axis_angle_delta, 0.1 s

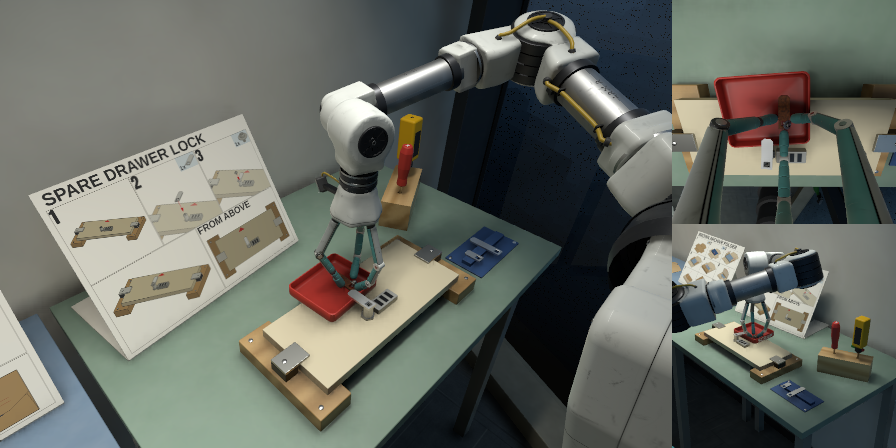R 474 -48 68, 0 0 -100, -50 -87 0, 22, tips 0 -18 199, 16 9 199, -14 8 199. Base. Camera 84 406 625, 56 -59 -58, -71 -71 3

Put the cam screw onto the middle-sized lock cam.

position: 0.0 0.0 0.8; gripper: 2.4; thumb: 0.0 0.0 0.0; index: 0.0 0.0 0.0; middle: -0.1 0.1 0.0
base: 0.0 0.0 0.0
